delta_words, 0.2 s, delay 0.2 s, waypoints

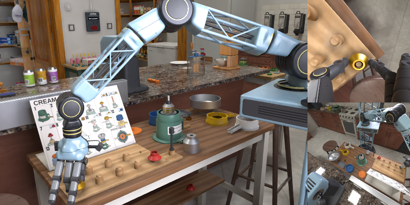R -280 542 888, -1 100 -3, -13 -4 -99, 55, tips 0 -41 175, 30 120 161, 0 38 178, -30 120 161. Base. Camera 573, -1 28 96, 100 3 0

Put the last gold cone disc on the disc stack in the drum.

R right 19 up 51 away 26 tipaway 0 close 14t500502500i500499501m500497499r500499501 B500500500
